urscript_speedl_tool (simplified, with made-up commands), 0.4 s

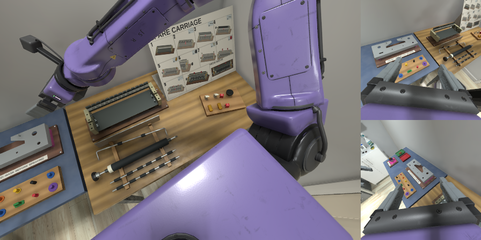R -359 351 248, -85 53 -4, 3 11 99, 94. L -556 425 -91, 8 56 83, 99 5 -13, 94. Base. Head -36 63. Camera 1498, 0 89 46, 100 0 0

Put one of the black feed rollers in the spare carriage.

right: speedl(in_tool([-0.115, -0.065, 0.064, -0.38, -0.08, 0.12]), a=5)
right: rq_move(0)
left: speedl(in_tool([0.000, 0.000, 0.000, 0.00, 0.00, 0.00]), a=5)
left: rq_move(0)
set_base([0.000, 0.000, 0.000])
set_head([0.00, 0.00])
